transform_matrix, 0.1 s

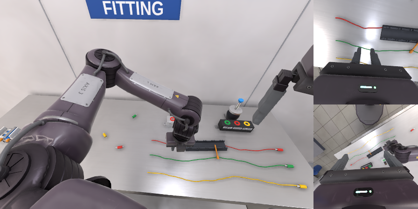R 359 -70 495, 0 0 -100, -9 100 0, 110. L 436 151 93, 12 9 -99, 58 -81 -1, 27. Base. Camera 124 48 672, 60 41 -69, 57 -82 0
right matrix: -0.996 -0.090 0.001 0.359 -0.090 0.996 0.000 -0.070 -0.001 0.000 -1.000 0.495; gripper: 0.110
left matrix: 0.803 0.584 0.118 0.436 0.577 -0.812 0.094 0.151 0.151 -0.008 -0.989 0.093; gripper: 0.027
base: 0.000 0.000 0.000

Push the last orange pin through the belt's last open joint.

right matrix: -0.996 -0.090 0.000 0.359 -0.090 0.996 0.001 -0.071 0.000 0.001 -1.000 0.494
left matrix: 0.798 0.589 0.127 0.467 0.582 -0.808 0.095 0.095 0.158 -0.002 -0.987 0.089
